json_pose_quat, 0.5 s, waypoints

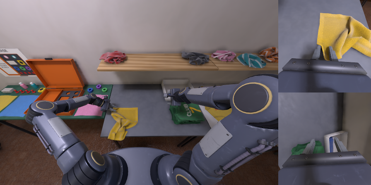R 490 -225 220, 57 12 -82, 82 1 57, 66. L 508 225 34, 0 -71 -70, -100 -1 0, 27. Base. Head 0 48. Camera 52 1 771, 67 0 -74, 0 -100 0
{"right": {"position": [0.490, -0.225, 0.220], "rotation": [0.173, 0.657, 0.690, 0.250], "gripper": 0.066}, "left": {"position": [0.508, 0.225, 0.034], "rotation": [0.272, 0.655, -0.651, 0.272], "gripper": 0.027}, "base": [0.000, 0.000, 0.000], "head": [0.002, 0.837]}

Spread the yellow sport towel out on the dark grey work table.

{"right": {"position": [0.500, -0.157, 0.184], "rotation": [0.049, 0.654, 0.717, 0.236], "gripper": 0.062}, "left": {"position": [0.517, 0.248, 0.032], "rotation": [0.271, 0.655, -0.647, 0.279], "gripper": 0.030}, "head": [0.005, 0.836]}
